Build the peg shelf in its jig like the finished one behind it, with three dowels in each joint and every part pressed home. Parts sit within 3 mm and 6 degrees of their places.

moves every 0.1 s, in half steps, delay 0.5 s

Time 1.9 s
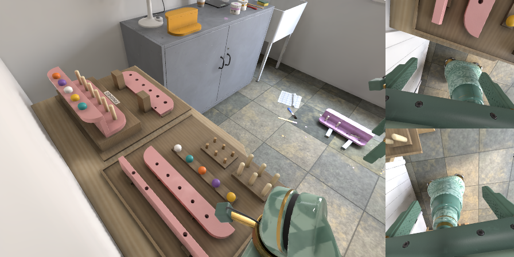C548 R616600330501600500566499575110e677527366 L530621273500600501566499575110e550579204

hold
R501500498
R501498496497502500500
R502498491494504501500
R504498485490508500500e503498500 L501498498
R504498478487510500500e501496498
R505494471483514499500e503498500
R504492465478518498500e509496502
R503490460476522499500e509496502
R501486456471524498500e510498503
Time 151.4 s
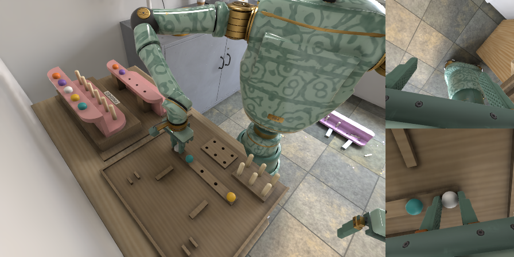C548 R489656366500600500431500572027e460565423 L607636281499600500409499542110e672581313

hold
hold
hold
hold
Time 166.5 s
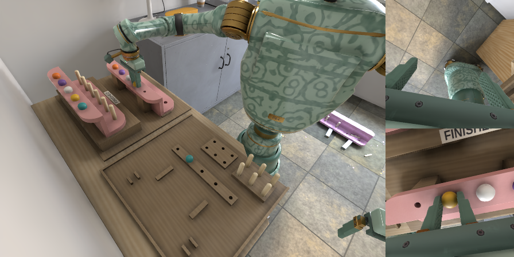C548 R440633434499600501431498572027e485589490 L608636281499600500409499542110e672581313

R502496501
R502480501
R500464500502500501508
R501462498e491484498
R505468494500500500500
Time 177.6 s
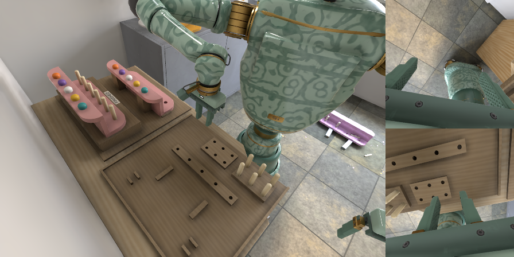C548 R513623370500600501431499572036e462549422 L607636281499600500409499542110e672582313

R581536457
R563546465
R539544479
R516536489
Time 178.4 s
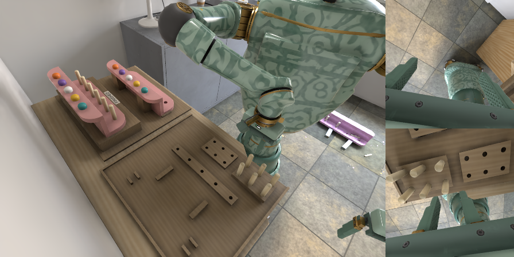C548 R551632350500600501431499572036e488548378 L607636281499600500409499542110e672582313

R497512498
R495526496
R497530498
R498526499
R500518500
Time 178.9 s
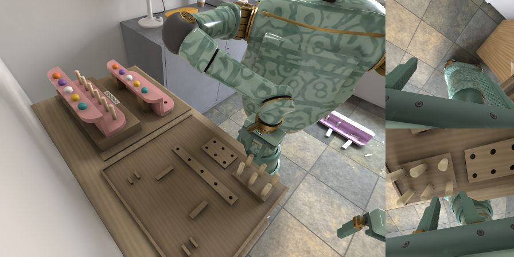C548 R552636350500600500431500572036e490552375 L607636281499600500409499542110e672582313

hold
hold
R500500503499500502465
hold
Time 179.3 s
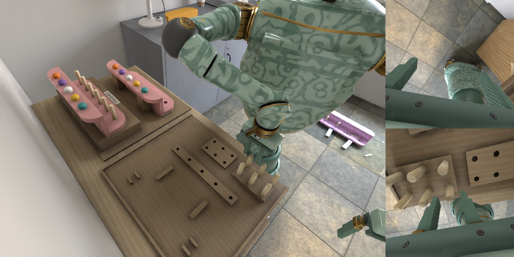C548 R551640349500600500430500572036e490555375 L607636281499600500409499542110e672582313

hold
R500498500
hold
hold
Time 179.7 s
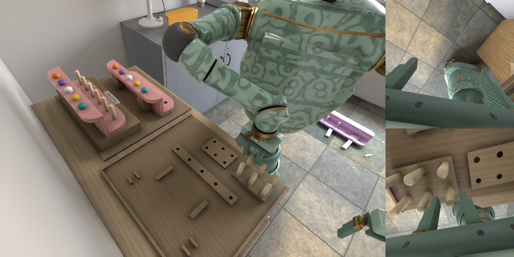C548 R551643349501600500431500572036e490557374 L607636281499600500409499542110e672582313

hold
R502480501
R500456503
R498432503e492460514
R494414505
R481402511
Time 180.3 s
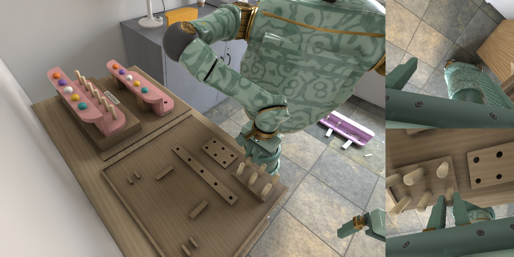C548 R551643349500600500431500572015e491557374 L607636281499600500409499542110e672582313

R467402520
R446418531
R427438539
R412460546
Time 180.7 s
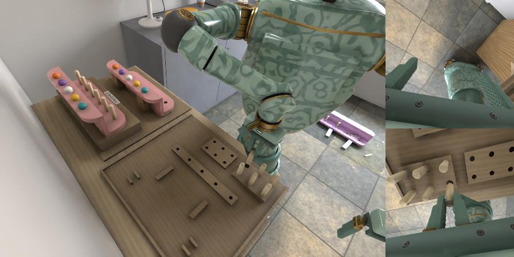C548 R551632349500600499431500572015e490551376 L607636281499600500409499542110e672582313

R404480549
R400492554
R400500554
R402502555
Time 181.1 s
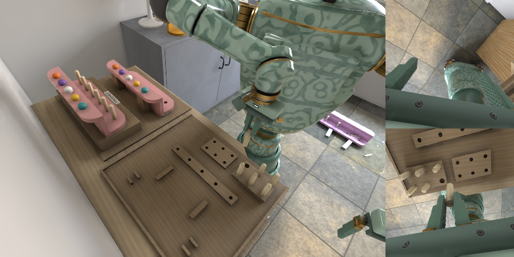C548 R542612354500600499431501572015e483538387 L607636281499600500409499542110e673582313

R403502557
R407500562
R407500567
R412502571
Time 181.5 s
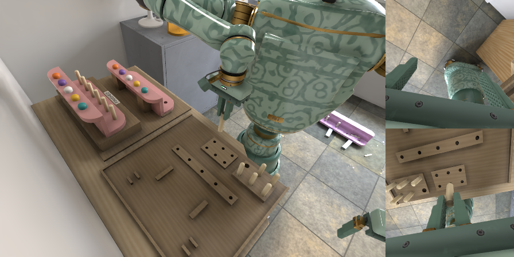C548 R521608364500600499431501572015e469538409 L607636281499600500409499542110e673582313

R416502576
R419502579
R422502581
R425502584
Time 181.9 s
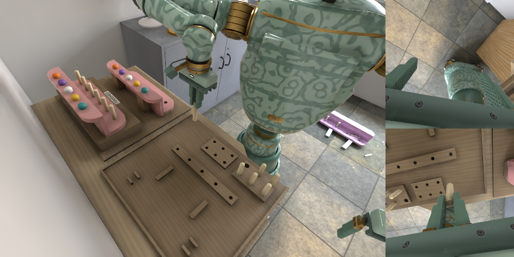C548 R500608377501600499431501572015e461547435 L607636281499600500409499542110e673582313

R426502587
R429502589
R433502593e552532570
R437502595e553510566
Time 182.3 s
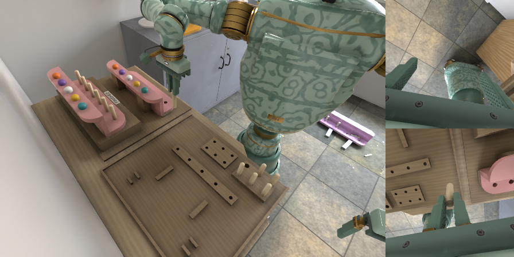C548 R482608393501600498430501572015e463561461 L607636281499600500409499542110e673582313

R438502596e550496559
R440502598504502501500e550492556
R441500599e548486549
R443500597e542488540
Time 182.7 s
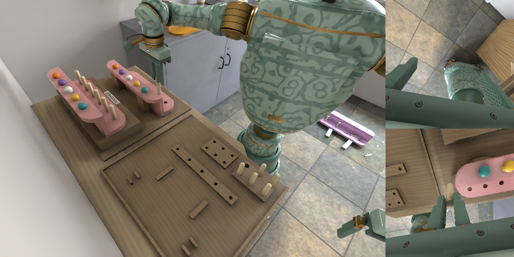C548 R467608411500600498430502572015e472575479 L607636281499600500409499542110e673582313

R441500599502500501500e536488533
R441500599
R443502597
R443504597
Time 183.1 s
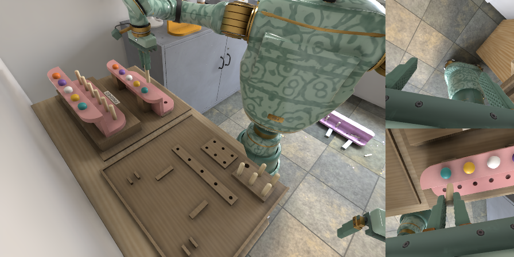C548 R453608431500600499431501572015e483576492 L607636281499600500409499542110e672582313

R443508600
R444520596
R448532591
R451552583e487544480
